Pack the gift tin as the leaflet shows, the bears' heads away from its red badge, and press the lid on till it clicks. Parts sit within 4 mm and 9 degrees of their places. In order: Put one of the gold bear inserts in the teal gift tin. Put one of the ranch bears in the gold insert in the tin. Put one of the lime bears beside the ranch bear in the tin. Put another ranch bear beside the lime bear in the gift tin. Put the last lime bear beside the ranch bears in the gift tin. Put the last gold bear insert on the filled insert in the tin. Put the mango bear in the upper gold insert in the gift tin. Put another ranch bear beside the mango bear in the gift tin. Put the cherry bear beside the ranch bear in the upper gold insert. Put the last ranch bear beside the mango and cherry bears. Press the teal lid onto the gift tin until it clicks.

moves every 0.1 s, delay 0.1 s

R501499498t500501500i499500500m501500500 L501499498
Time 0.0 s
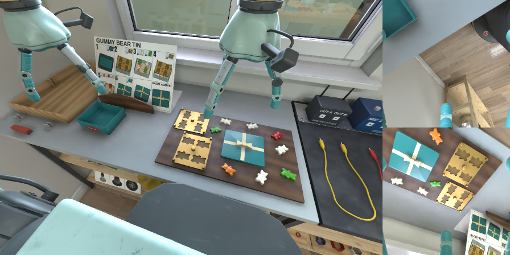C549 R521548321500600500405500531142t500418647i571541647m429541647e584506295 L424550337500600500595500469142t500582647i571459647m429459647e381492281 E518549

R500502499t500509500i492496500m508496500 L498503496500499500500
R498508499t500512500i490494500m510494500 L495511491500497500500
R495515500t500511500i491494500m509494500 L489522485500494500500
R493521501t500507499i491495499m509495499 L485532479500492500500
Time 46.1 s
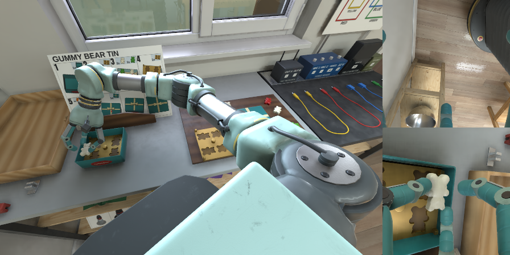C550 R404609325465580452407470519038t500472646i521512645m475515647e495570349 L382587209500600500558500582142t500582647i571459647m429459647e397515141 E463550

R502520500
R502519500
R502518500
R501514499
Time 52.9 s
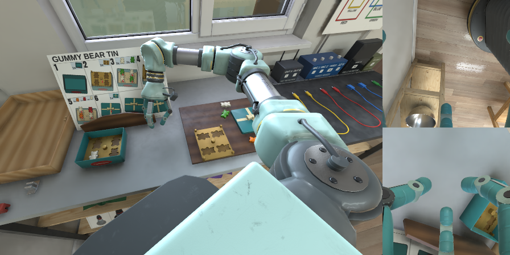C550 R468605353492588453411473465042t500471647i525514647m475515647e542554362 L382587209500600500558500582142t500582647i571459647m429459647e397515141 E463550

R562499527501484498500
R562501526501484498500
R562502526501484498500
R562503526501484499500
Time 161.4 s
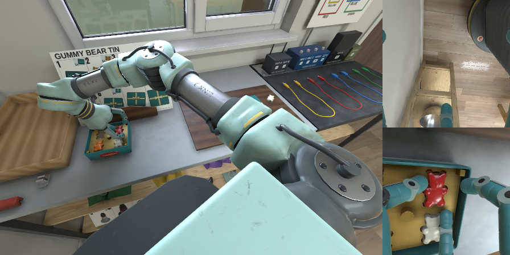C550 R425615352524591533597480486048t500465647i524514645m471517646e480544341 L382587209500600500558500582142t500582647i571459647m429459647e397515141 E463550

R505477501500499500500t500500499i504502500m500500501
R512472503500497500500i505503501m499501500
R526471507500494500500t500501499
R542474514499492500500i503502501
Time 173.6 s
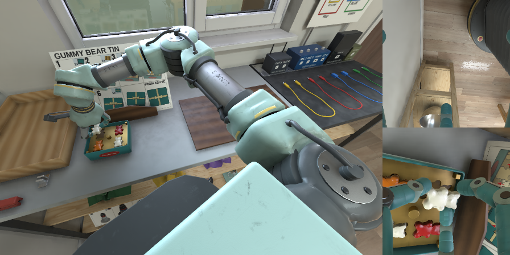C550 R404608346464591520502479598038t500471646i520512645m475514646e493540350 L382587209500600500558500582142t500582647i571459647m429459647e397515141 E463550

R503499500
R504499501
hold
hold
hold
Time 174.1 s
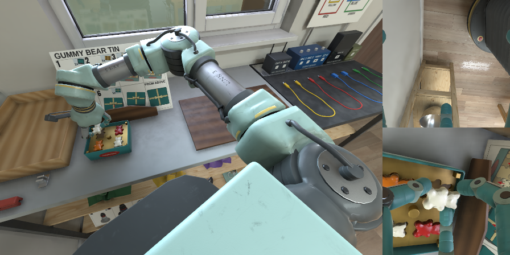C550 R405609347464591520502479598038t500471646i520512645m475514646e493540350 L382587209500600500558500582142t500582647i571459647m429459647e397515141 E463550

hold
R500504500500498500500
R499510500500497500500
R499514500
R500513500
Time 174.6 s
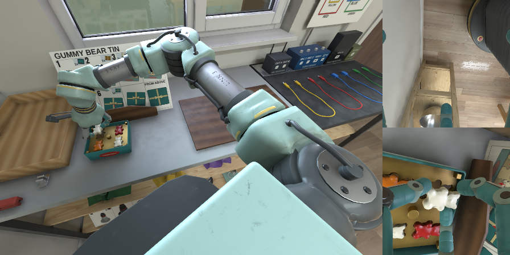C550 R404610347464591520501479598038t500471646i520512645m475514646e493541350 L382587209500600500558500582142t500582647i571459647m429459647e397515141 E463550

R501510499
R502507499
R502504499
R502503499t500503499m502497499
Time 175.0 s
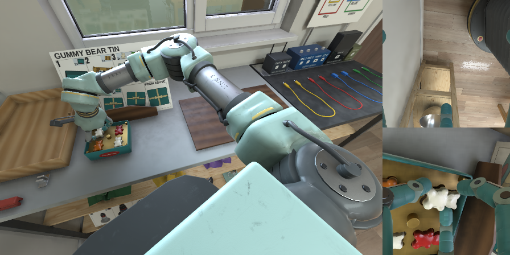C550 R404615347464591519500479598038t500471646i520512645m475514646e492544350 L382587209500600500558500582142t500582647i571459647m429459647e397515141 E463550

R501501500t500501500m501499500
R501499500t500499500i501500500m499500500
Rt500497500i502501500m498501500
Rt500496500i503502500m497501500
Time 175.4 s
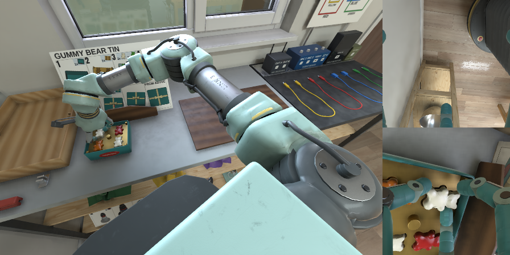C550 R404615347464591519500479598038t500471646i520512645m474515647e492544350 L382587209500600500558500582142t500582647i571459647m429459647e397515141 E463550

Ri503502500
hold
Rt500497501
Rm498501500
hold
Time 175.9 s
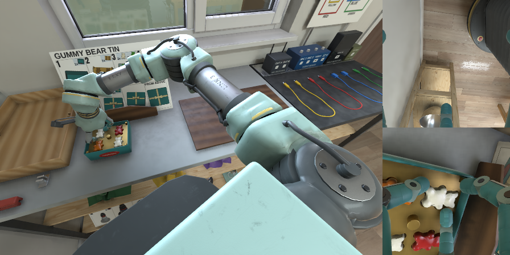C550 R404615347464591519500479598045t500468646i524514645m471517646e492544350 L382587209500600500558500582142t500582647i571459647m429459647e397515141 E463550

hold
R502497500t500497500m499500500
R502495500
R502492500m500499500
R501489500t500501500i502501500m501500500
R501485499i503502501
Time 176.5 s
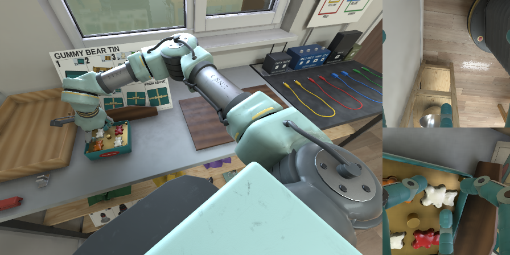C550 R404613347464591519500479598047t500466646i524514645m471516646e493543350 L382587209500600500558500582142t500582647i571459647m429459647e397515141 E463550

R503482500499500500500t500503500i499500501m503499500
R513482503498502500500t500510500i498499501m504498500
R526483508497506499500t500504500m504498500
R542486513495510499500t500504500i496498500m504498500
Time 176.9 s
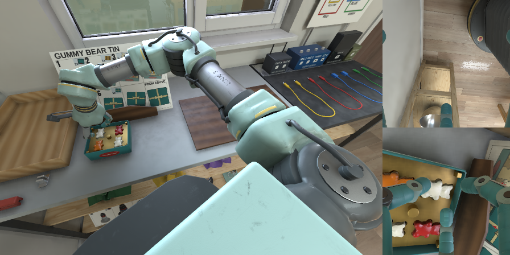C550 R407608348465592518502481598039t500473646i524514646m475515646e496539352 L382587209500600500558500582142t500582647i571459647m429459647e397515141 E463550

R555490517493513499500t500503500m504498500
R563494519493514499500t500501500i499500500m501499500
R566496519493514498500t500503499i496498499m504497499
R566497519493515497500t500501500i499499500m502499500
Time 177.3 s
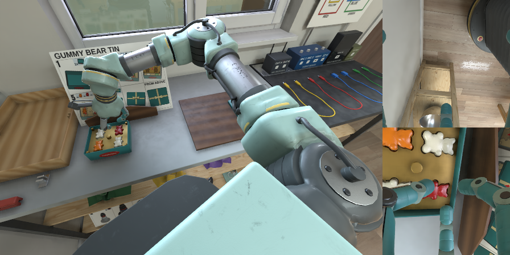C550 R426605354469593517517488598034t500475646i521512646m478513646e513537358 L382587209500600500558500582142t500582647i571459647m429459647e397515141 E463550

R566498519492515497500t500502499i497498499m503498499
R566498519493515497500t500503500i497498499m504498499
R566498520493515498500t500500501i499500500m501499500
R566498520494515498500t500502500i497498499m503498499
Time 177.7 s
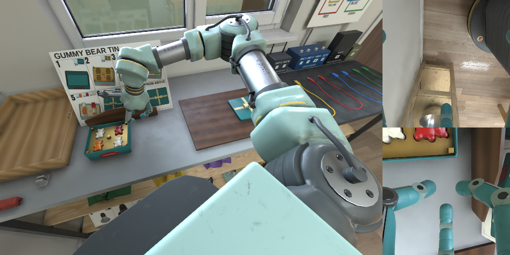C550 R448605360474596514534496594027t500478646i518511645m482511645e533536362 L382587209500600500558499582142t500582647i571459647m429459647e397515141 E463550

R566498520493516497500t500499500i502501501m498501501
R566499519494516497500t500499500
R566499519494516497500
R566499519494515497500
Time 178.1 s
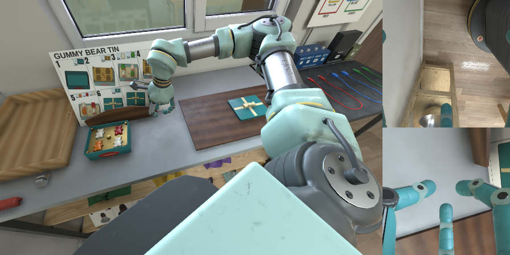C550 R471605367479597511551501586029t500477646i519511646m480511646e553537361 L382587209500600500558500582142t500582647i571459647m429459647e397515141 E463550

R566499519494515497500
R565499519495515497500
R565499520495516496500
R565499520495516496500
